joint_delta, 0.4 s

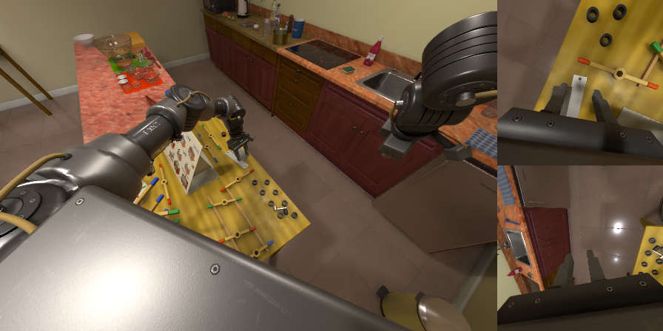R joints 128 16 -123 117 -75 0 117, 547 -223 420, 41 -29 -86, -81 32 -49, 26. L joints 79 18 -122 44 -52 31 -166, 623 264 85, -9 -24 -97, -93 37 0, 48. Torso joints 936. Base. Head 22 54. Camera 118 28 763, 55 22 -81, 37 -93 0

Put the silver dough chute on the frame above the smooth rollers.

R500501500500500500499500 L499489499537494412535500 B500500500 E500500
